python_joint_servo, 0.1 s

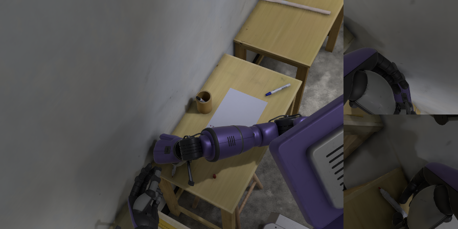R joints 42 9 -47 94 4 -94 18, 799 -112 710, 0 -36 -93, 94 32 -12, 13, tips 29 54 196, 30 111 198, 11 76 129, -17 70 116, -37 69 104. L joints 24 27 -25 105 80 -43 93, 772 58 943, 6 -96 26, -70 14 70, 36, tips 26 -51 218, 41 -113 220, 11 -113 220, -17 -71 116, -38 -69 104. Torso joints 410. Camera 195 469 2432, 37 -38 -85, -85 -51 -14
right.servo_j([0.741, 0.156, -0.815, 1.637, 0.078, -1.632, 0.318])
right.gripper.move(0.013)
right.move_thumb(0.029, 0.054, 0.196)
right.move_index(0.030, 0.111, 0.198)
right.move_middle(0.011, 0.076, 0.129)
right.move_ring(-0.017, 0.070, 0.116)
right.move_little(-0.037, 0.069, 0.104)
left.servo_j([0.419, 0.479, -0.437, 1.832, 1.403, -0.757, 1.615])
left.gripper.move(0.036)
left.move_thumb(0.026, -0.051, 0.218)
left.move_index(0.041, -0.113, 0.220)
left.move_middle(0.011, -0.113, 0.220)
left.move_ring(-0.017, -0.071, 0.116)
left.move_little(-0.038, -0.069, 0.104)
torso.move(0.410)

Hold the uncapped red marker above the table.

right.servo_j([0.734, 0.163, -0.814, 1.645, 0.076, -1.618, 0.319])
right.move_middle(0.011, 0.076, 0.130)
right.move_ring(-0.017, 0.070, 0.115)
left.servo_j([0.419, 0.479, -0.437, 1.831, 1.405, -0.758, 1.613])
left.move_middle(0.011, -0.114, 0.220)
left.move_little(-0.037, -0.069, 0.104)
